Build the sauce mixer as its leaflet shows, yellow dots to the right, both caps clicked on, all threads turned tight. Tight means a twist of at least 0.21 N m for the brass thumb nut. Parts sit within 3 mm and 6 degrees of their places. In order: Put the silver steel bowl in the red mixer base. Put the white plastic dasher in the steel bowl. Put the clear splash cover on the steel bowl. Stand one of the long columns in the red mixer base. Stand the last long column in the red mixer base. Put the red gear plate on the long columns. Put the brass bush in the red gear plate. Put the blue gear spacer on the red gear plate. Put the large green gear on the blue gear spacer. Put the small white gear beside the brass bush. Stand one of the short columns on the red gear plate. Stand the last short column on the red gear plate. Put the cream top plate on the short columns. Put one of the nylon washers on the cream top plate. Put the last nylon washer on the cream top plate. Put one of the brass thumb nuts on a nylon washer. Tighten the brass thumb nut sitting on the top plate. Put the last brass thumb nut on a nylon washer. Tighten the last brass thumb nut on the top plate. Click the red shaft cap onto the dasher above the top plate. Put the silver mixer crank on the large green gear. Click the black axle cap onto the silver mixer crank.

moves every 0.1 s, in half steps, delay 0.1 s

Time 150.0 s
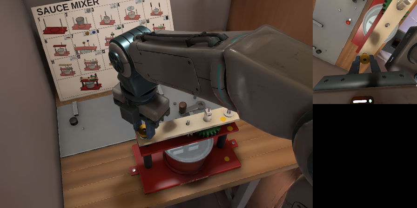C551 R489638343500600500566500425027e540547278

R500500500500604500500
R500500500500604500500
R500500500500606500500
R500500500500606500500
R500500500500598500500
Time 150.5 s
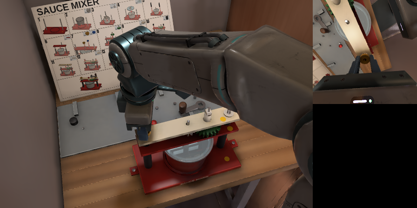C551 R489638343500600500474500404027e540547278

R500500500500562500500
hold
hold
R500500500500500500500
R500500500500500500511
hold
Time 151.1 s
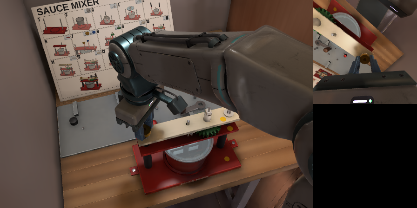C551 R489638343500600500449500414027e540547278

hold
hold
R500500500500492500500
R500500500500456500500
R500500500500416500500
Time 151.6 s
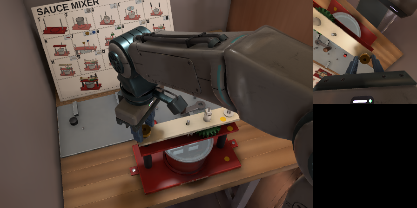C551 R489638343500600500454500411038e540547278

R500500500500396500500
R500500500500392500500
R500500500500392500500
R500500500500394500500
R500500500500394500500
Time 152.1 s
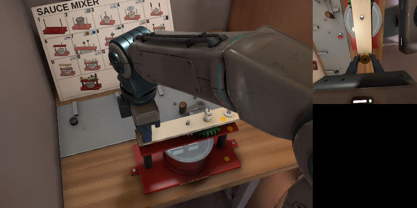C551 R489638343500600500547500412038e540547278

R500500500500392500500
R502500501500392500500
R502498501500392500500
R500498500500392500500
R500500500500392500500
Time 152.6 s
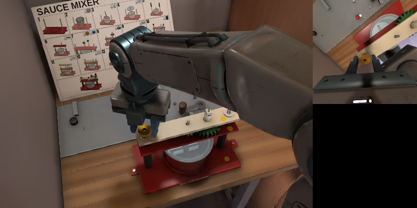C551 R489638343500600500600500493038e540547278

R501500498500394500500
R500500500500394500500
R500500500500392500500
R500500500501392498500
R500500500501392498500
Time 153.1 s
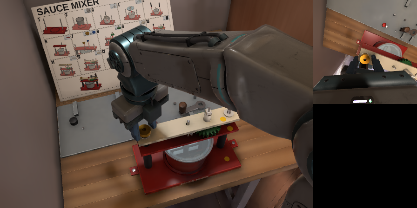C551 R489638343500600500567501574038e540547278

R500500500500392500500
R500500500500392500500
R502500501500394500500
R500500500500394500500
R500500500500392500500
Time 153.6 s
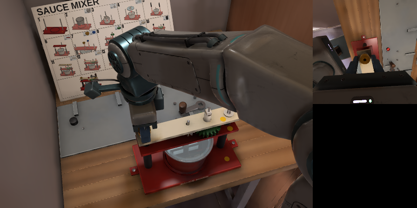C551 R489638343500600500473500596038e540547278

R500500500500392500500
R500500500500392500500
R500500500500392500500
R500500500500400500500
R500500500500438500500
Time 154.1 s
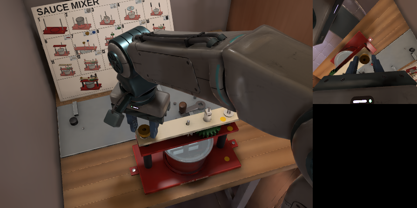C551 R489638343500600500402500519038e540547278

R500500500500478500500
hold
R502500501500500500462
hold
R500500500
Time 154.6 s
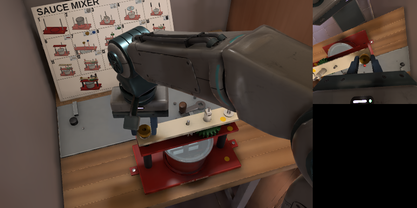C551 R489638343500600500400500500029e540547278

hold
R500500500500508500500
R500500500500546500500
R500500500500586500500
R500500500500604500500
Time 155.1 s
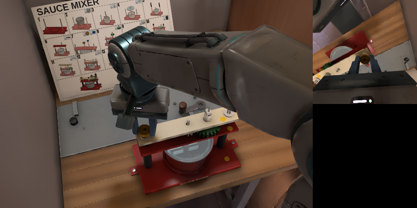C551 R489638343500600500403500524029e540547278

R500500500500606500500
R500500500500606500500
R500500500500608500500
R500500500500608500500
R500500500500608500500
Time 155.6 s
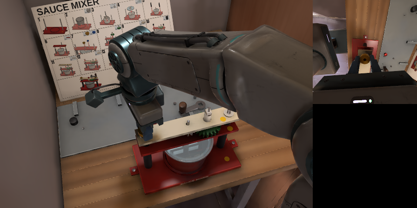C551 R489638343500600500477500597029e540547278

R500500500500608500500
R500500500500608500500
R500500500500608500500
R500500500500608500500
R500500500500608500500
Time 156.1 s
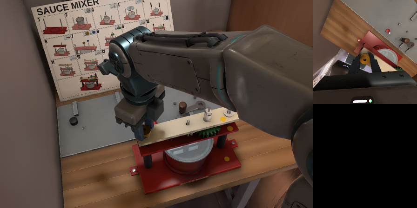C551 R489638343500600500570500571029e540547278

R500500500500608500500
R500500500500608500500
R500500500500606500500
R500500500500606500500
R500500500500608500500
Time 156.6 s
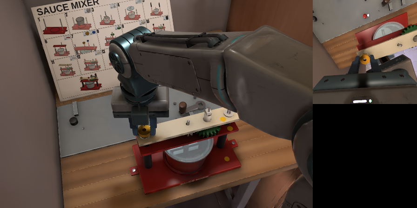C551 R489638343500600500598500479029e540547278

R500500500500608500500
R500500500500608500500
R500500500500608500500
R500500500500608500500
R500500500500608500500
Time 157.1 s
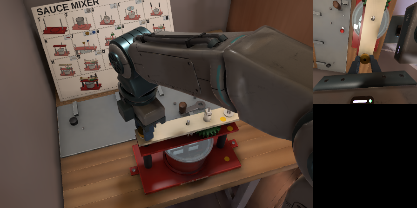C551 R489638343500600500534500406029e540547278

R500500500500608500500
R500500500500608500500
R500500500500600500500
R500500500500562500500
R500500500500522500500
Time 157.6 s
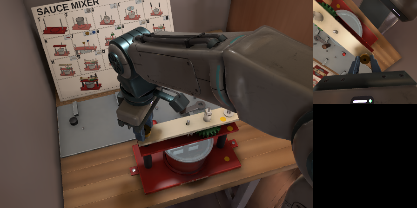C551 R489638343500600500450500413029e540547278

hold
hold
R500500500500500500510
R500500500500500500509
hold
hold
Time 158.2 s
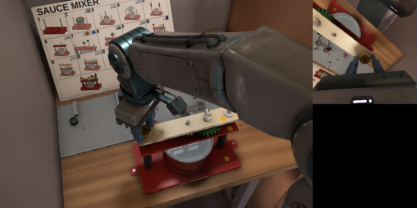C551 R489638343500600500448500414038e540547278

R500500500500492500500
R500500500500456500500
R500500500499416502500
R500500500499396502500
R500500500500392500500
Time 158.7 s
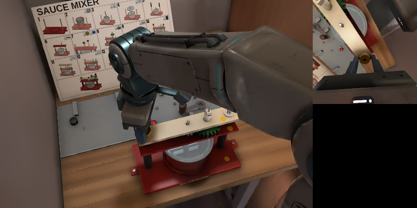C551 R489638343500600500498500400038e540547278

R500500500500392500500
R500500500500394500500
R502500501500394500500
R500498500500392500500
R500498500500392500500
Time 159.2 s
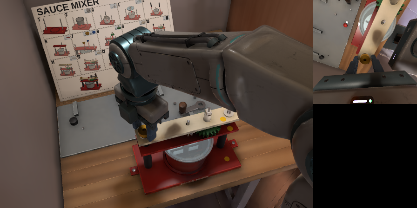C551 R489638343500600500578500437038e540547278

R500500500500392500500
R500500500500392500500
R500500500500392500500
R500500500500394500500
R501500498500394500500
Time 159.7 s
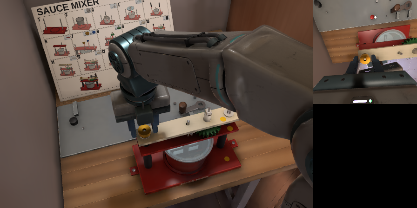C551 R489638343500600500591500542038e540547278

R501500498500392500500
R500500500500392500500
R500500500500392500500
R500500500500392500500
R500500500500392500500
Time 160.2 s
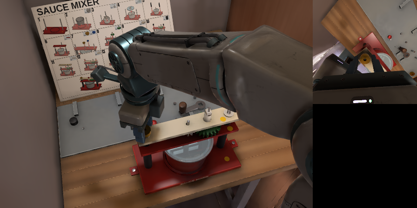C551 R489638343500600500513500599038e540547278

R502500501500394500500
R502500501500394500500
R500500500500392500500
R500500500500392500500
R500500500502392501500
